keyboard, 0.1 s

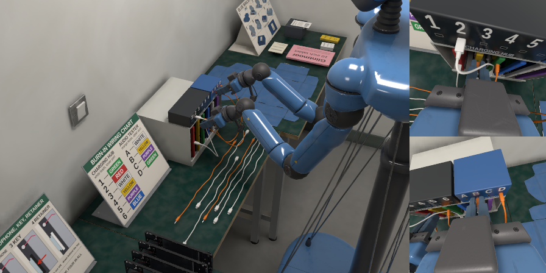R 60 1157 1794, -72 61 33, 42 1 91, 8. L -10 1226 1643, -72 62 32, 41 0 91, 8. Base. Camera 1395, 0 62 79, 100 1 0

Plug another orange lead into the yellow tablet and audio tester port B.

R> a1 x8 L> a1 w1 x8
